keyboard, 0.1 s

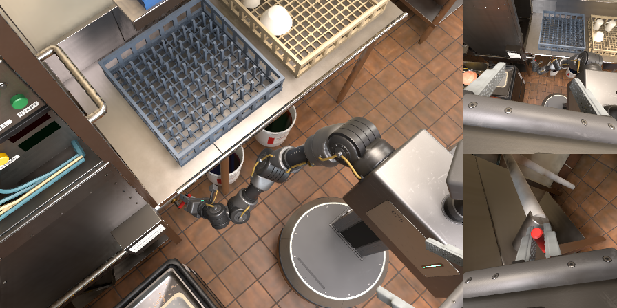R -184 1589 363, -66 58 47, 72 67 18, 15. L 274 638 32, -55 66 51, 78 17 61, 110. Camera 2305, 0 95 33, 100 0 0

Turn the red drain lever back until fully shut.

R> d2 f3 w1 k3 e2 j2 x15
